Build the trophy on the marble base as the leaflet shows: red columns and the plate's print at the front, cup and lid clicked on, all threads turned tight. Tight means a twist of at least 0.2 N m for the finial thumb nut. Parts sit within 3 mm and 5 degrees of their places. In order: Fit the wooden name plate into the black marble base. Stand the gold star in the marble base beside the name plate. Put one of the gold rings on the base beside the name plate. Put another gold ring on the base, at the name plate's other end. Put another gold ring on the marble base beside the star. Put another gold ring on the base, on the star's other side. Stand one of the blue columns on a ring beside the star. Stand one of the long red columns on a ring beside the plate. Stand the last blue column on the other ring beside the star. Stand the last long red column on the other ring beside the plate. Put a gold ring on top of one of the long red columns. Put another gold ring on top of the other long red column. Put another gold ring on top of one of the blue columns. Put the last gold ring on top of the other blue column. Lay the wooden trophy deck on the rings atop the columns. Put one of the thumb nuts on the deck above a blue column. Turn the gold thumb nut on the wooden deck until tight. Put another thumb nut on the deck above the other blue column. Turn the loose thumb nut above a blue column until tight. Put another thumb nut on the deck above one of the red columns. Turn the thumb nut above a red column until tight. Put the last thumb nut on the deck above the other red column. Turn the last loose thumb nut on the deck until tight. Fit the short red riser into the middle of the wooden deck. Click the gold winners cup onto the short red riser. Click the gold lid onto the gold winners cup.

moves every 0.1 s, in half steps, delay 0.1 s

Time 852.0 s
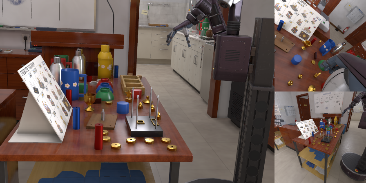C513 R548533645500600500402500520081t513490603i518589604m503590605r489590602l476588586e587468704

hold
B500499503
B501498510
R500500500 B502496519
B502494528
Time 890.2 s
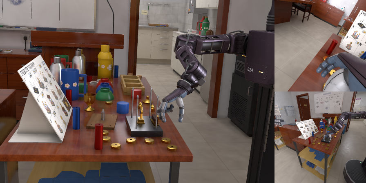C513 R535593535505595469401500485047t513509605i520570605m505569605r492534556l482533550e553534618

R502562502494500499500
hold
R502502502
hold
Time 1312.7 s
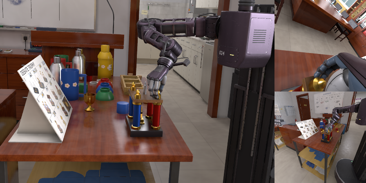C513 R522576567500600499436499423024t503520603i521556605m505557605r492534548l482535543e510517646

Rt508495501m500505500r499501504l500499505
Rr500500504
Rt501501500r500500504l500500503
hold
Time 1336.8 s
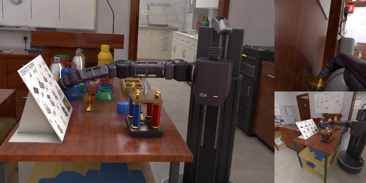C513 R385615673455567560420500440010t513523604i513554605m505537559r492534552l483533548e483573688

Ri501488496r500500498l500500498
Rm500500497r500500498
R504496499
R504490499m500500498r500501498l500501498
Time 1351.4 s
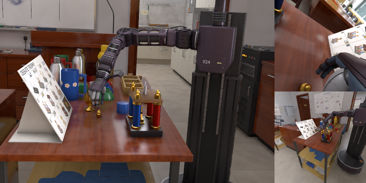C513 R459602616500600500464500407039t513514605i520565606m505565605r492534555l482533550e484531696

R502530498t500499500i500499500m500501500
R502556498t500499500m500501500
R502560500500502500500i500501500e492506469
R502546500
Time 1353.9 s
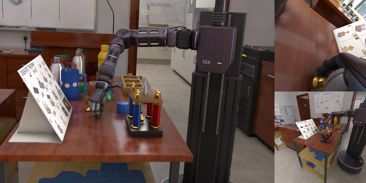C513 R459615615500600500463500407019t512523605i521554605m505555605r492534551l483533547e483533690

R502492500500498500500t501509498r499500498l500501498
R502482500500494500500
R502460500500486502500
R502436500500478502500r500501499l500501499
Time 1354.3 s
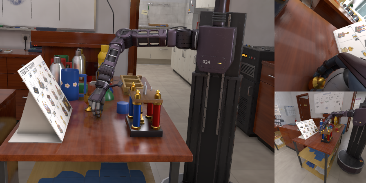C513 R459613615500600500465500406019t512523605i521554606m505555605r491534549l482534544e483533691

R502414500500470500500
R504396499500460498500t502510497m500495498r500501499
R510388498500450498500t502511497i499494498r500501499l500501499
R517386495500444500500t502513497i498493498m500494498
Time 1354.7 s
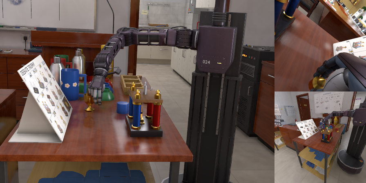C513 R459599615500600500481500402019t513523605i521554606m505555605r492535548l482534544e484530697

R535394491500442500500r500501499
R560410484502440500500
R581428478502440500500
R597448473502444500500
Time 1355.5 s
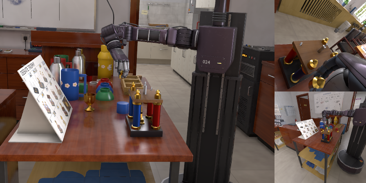C513 R487565608499600500562501421018t514523605i520554606m505555605r492536547l482535543e483525689

R609472472502446500500
R609476472500444500500
R591504476500442498500
R558550484500444498500
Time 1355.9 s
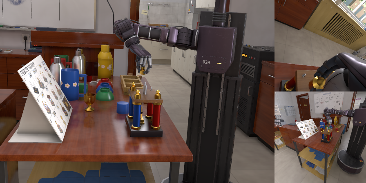C513 R509559603499600500587501452018t513523604i520554606m505555605r492536547l482535543e483519677

R529562492500456498500
R510536498
R504508501500494500500
hold
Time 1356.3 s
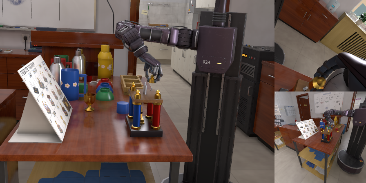C513 R517568600500600500598500480018t513523604i520554606m505555605r492536547l482535543e484522667

hold
R500516502
R501532504500502500500
R501532504
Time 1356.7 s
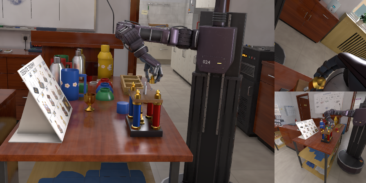C513 R517569601500600500598500481018t513523604i520554606m505555605r492536547l482535543e484522667

R502522502
hold
R502502500
hold
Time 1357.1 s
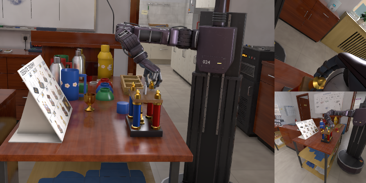C513 R517574601500600500598500480019t513523604i520554606m505555605r492536547l482535543e483524667

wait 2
R502504500t500514496i499492497m499493497
R502506500t501520494i499489496m499491496
R504506499
R504504497500506500500t501521493m500491496e500492502
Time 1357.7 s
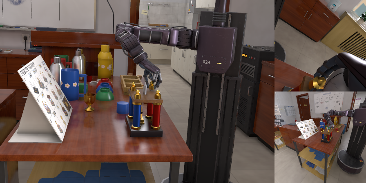C513 R517575601500600500598500480018t513523604i520553605m505554605r492536547l482535543e483524667

R503502495500542502500
R504502497500582502500
R502500498498600500500
R502500498498602500500
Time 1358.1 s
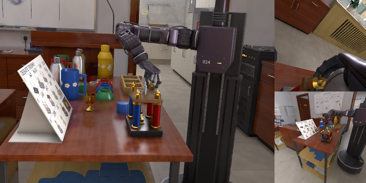C513 R517576601499600501588501452017t512523604i521552605m505553604r492536547l482535543e483523673

R501500496498598500500
R501502496498594498500
R501502496498594498500
R501502496500598500500t504521493i497490497m500492497e499490484
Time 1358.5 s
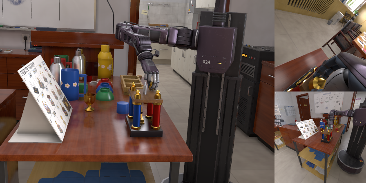C513 R517576601499600500535501406017t511523604i521552605m505553604r492536547l482535543e482524683

R501502496500602500500
R499500496500604500500
R499500496500592500500t502511497i499495498m500496498e509474423
R499502496500568502500t499500500i501500500m500499500e511462433
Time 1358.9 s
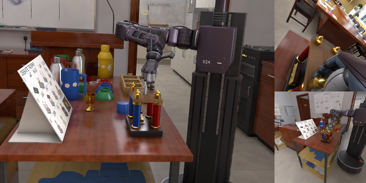C513 R517576601500600500464500407017t511523604i520552605m505553604r492536547l482535543e483522675

R500500498500540502500t500498500i501502500m500502500
R500500500500518502500t501497500i500505500m500505500e506482480
R500502500502482502500t502497500i500505500m500505500
R502500500502432502500m500502500
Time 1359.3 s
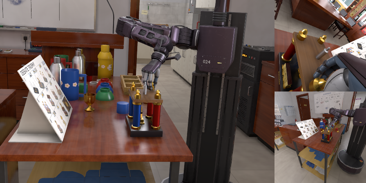C513 R517576601500600499436500424023t510519605i521554605m505556604r492536547l482535543e484516665

R502500502502402500500
R503498504500396500500t501500500i500502500m500501500r500499502l500499501
R502498502500400500500i499502500r500498505l500498504
R502500498500404500500t501501500i499502500m500502501r500500504l500499503
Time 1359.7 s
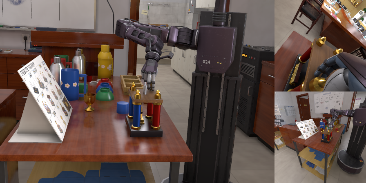C513 R517576601500600501480501402028t511517605i521558605m505558604r492536547l482535543e483520679

R502500498500408498500t501501500r500500502l501498503
R502498498500408498500r500500502l501499503
R502498498500406498500m501500500e498512470
R504498499500402498500t501506500i500495500m501495500r500499504l500500503
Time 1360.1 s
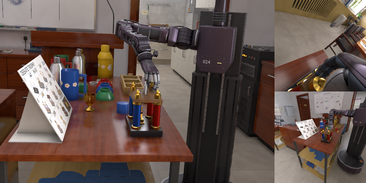C513 R517576601499600501555501416029t512518605i520560605m505560605r492535552l482533547e482521680

R504500501500396498500
R504498499498406498500t500505500i500495500m500495500
R504498499498444500500t500503499i500500499m500499499
R504498499500498502500t500510497i499497499m499497498r500500499l500501499
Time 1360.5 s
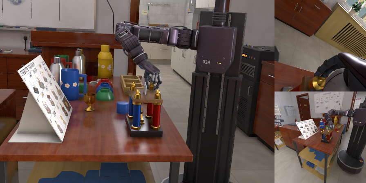C513 R517576601500600500596500473022t514521605i520555605m506555605r492534555l482532550e483523669

R502500500500554502500t500518494i499494498m499494497r500500497l501500498
R502500500500590502500t501522493i499492498m499493497l501500498e494494564
R504498501500602500500t502520493i499491497r500500497l501500498
R506498501498600500500t504519494i498490497m500495499l501500498
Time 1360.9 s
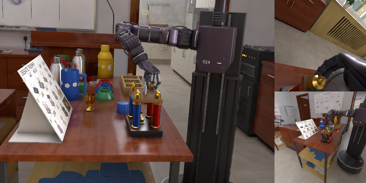C513 R517576601499600501585501447017t512524604i520555605m505552603r492534553l482533548e483523674

R506498499498598500500r500500498l500500498
R506498499498596500500t506520493r500500498l500500498
R506498499498594500500r500500498l500500498
R505498497498594500500e500490480
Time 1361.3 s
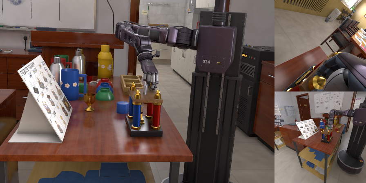C513 R517576601499600501530501405016t510524604i519554604m504552604r492533551l482533546e482523682

R505498497498600500500t507520493r500501498l500501498
R505498497498604500500t507518495r500500499l500500499
R505498495498588500500t503508498i500496499m500498499e509474425
R505496495498562502500t500499500i500501500m500501500r500499501l500500501e512466436
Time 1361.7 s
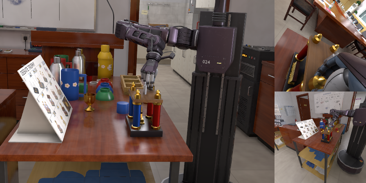C513 R517576601500600501470501405016t510524604i519554605m504552604r492534549l482533544e483521674

R505498495498502502500t500498500i500503500m500503500r500500501l500500501
R503498495500436500500t501497500i500505500m500504500
R502498500500402500500i500502500m500503500e489516588
R500498502500396500500
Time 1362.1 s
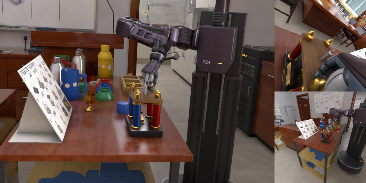C513 R517576600500600501457501410024t509519604i520557605m504555604r492533550l482533545e483518672

R502498500500402498500
R504500499498406498500
R502498500498408498500t501499500i500501500m500502500r500500502l500500501
R502498500498408500500t502499500i500502501m501503501r500500503e498512482
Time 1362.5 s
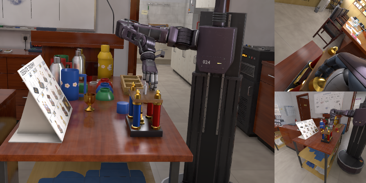C513 R517576601499600501528501404025t510519604i520557605m504557604r492533550l482533545e483520682

R504498497498406498500l500500501
R504500499500400498500t502505501i500497501m501496501r499501504l500500504
R504500499500392500500t501505500i500495500
R504498499500412500500t500505500i500495500m500495500
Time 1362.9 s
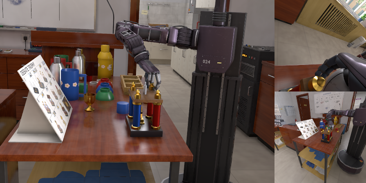C513 R517576601500600500577501436028t512518604i520559605m505559605r492533552l482533546e482522675

R504498501500454498500t500503499i500498499m500499499
R502498502500508500500t500512497i500495498m500497498r500500499l501500499
R502500502500562502500t501519494i499492497m499494497r500500497l501500498
R502500502500594502500t500512497i499495499m500497499
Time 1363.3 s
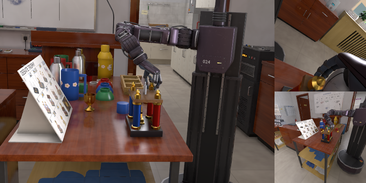C513 R517576601501600500598499478021t513521605i520555605m506554605r491534555l482533549e483523668

R504498501500602500500t502513496i499494498r500500498l501500498
R504498499500600500500t505515496i499492498m500497499r500500498l500500498e500492551
R506498499498596500500t506517495m500495498r500500498
R506498499498592500500t506519494i498491498m499494498r500500498l500500498
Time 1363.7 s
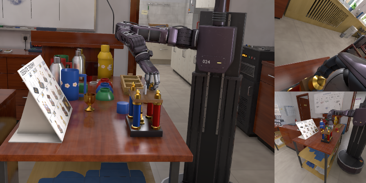C513 R517576601500600501557501418017t510524604i520554605m505553604r491534552l482533547e482523680

R506498499498594500500t507519494r500500498
R506498499498596500500r500501498l500501498
R505498497498602500500i499491497r500501498
R505498497498602502500t506516495i499493497m500496498e504478426
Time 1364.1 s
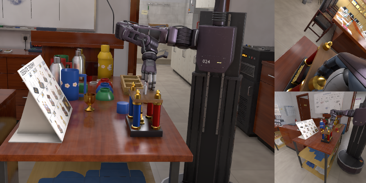C513 R517576601500600501493501400017t510524604i519554605m504552604r491534550l482534544e482522680

R505498495498582502500t502506498i500497499m500499499r500499500e509466425
R505496495498550502500t500499500i500501500m500501500r500499501l500499501
R503496495500488500500t501497500i500503500m500503500e504486507
R504498497502428500500t502496500i500506500m500504500
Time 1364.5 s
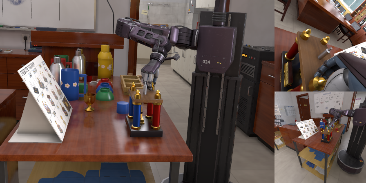C513 R517576601500600500440500420019t508522604i519554605m504553604r492534549l482534544e484518667

R502498502500400500500t502498500
R501500504500398500500m500502500
R502500500500402500500t501500500m500502500r500500502l501500501
R502500498498406500500t502500500m501503501r500499502
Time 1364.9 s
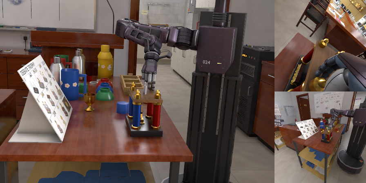C513 R517576601500600502497502400027t510518604i519559605m504556604r492534550l482533545e483520680

R502498498498408500500r500500502l500501503
R502498500500406498500t502500501r500500502l500500503e498510480
R504498499500404498500t501502501i500499501m500499501r500501504l500499504
R504500499500398498500t501505500i500497500m500496500
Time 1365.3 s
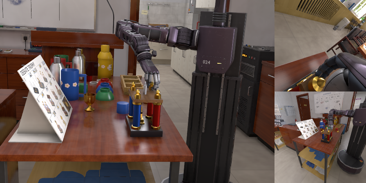C513 R517576601499600501560501420029t512518604i519560605m505559605r492533552l482534547e482521680

R504500499500392500500t501506500i500496500m500495500
R504498499500420498500t500505500i500495500m500495500
R504498501500464498500t500504499i500499500m500499500
Rt500512496i500496498m500497498r500500498l500501498
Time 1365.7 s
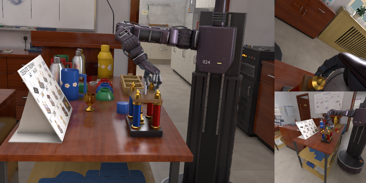C513 R517576601500600500597500476022t513521605i519556605m505554605r492534555l482532550e483523667

Rt501519493i499493497m500494496l501500498
Rt502521493i499492498m500493497r500500498l501500498
R504498499500512502500i499491498r500500498l501500498
R504498499500550502500m500493498r500500498
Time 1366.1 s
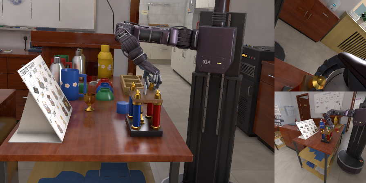C513 R517576601501600500598499480019t513523604i520555605m505553604r492534554l482533548e483523667

R504498501498586502500r500500498l500500498
R504498501498602502500t502520493m499495498r500500498l500500498
R504498501500600500500e499492557
R504498499498598498500t506520494r500500498l500501498
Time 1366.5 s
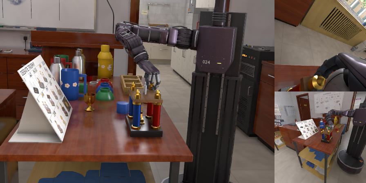C513 R517576601499600501575501434017t510524604i520554605m505552604r492534551l482533546e482523677

R506498499498596500500
R506498499498594500500
R505498497498596500500t507520493r500501498l500501499
R505498497498598500500
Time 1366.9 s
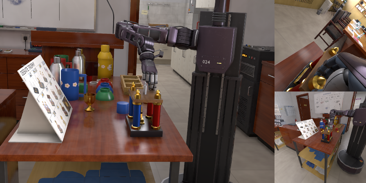C513 R517576601499600501515501401016t510524604i520554605m504552604r492534549l482534544e482522682

R505498497498602500500t507519494
R505498495498590500500t503509498i499496499m500498499e508474425
R505498495496566501500t500499500i500501500m500501500r500499501e513464434
R505498495498510502500t500498500i500503500m500502500l500499501
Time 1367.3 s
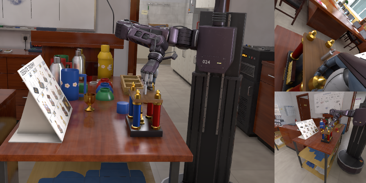C513 R517576601501600501449501414017t510524604i520554605m504552604r492535547l482535543e483520670

R503498495500442500500t501496500i500505500m500504500
R502498500500404500500i500503500m500504500
R503498504500398500500t501499500e496516570
R502500502500400500500m500501500
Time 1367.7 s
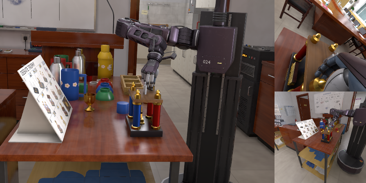C513 R517576601500600501473501404026t509519604i520558605m504556604r492534549l482534544e483519676

R504498497498404498500t502499500i500501500m500501500r500500503l500500501
R502498498498408498500t502500500m501502501l500500503
R502498498498408498500t502500500i500501500r500499503e499514484
R504498497500406498500r500500502l501498503
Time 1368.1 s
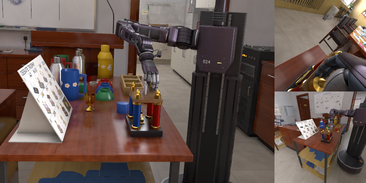C513 R517576601499600501534501406027t511518604i520559605m504558604r492534550l482534545e483521681

R504498499500400498500t501505500i500497500m500496500r500500504l501499504
R504498501500394500500
R504500501500410498500t501505500i500496500m500495500
R504500499500450498500t500499500i500497500
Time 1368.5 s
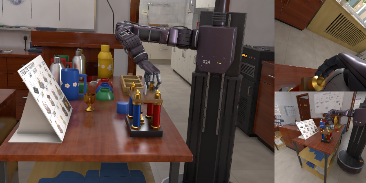C513 R517576601499600501591501459023t512521604i520557605m505556605r492533555l482532550e483523671

R502500500500502500500t500503499i500501500m500499500
R502500502500558502500t500512497i499497499m500497498r500501498l500500498
R502500502500592502500t501520494i499493498m500493497r500500497e494494571
R502498502498600502500t502521494i499492498m500493497l501500498
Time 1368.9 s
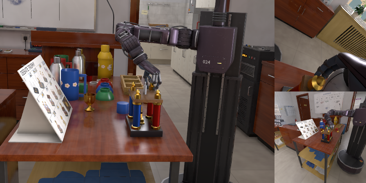C513 R517576600500600501592500462020t512522604i520556605m505553605r492534555l482533550e483523671

R506496501498600500500t504519494i499491498m500493497r500500498l501500498
R506496499498598500500t505519494m499492497r500500498l501500498
R506498499500592500500t507519494r500500498l500500498
R506498499498592500500r500500498l500500498
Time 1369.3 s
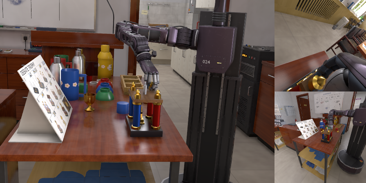C513 R517576601499600501544501410016t509524604i520554605m505552604r492534552l483533547e482523682

R506498499498596500500
R505498497498600500500t508520493m500494497r499500498l500500498e499486455
R505498497498602500500t507517495i499493498m500494498
R505496497498584502500t503507498i500497499m500498499r500500499l500501500e508474427
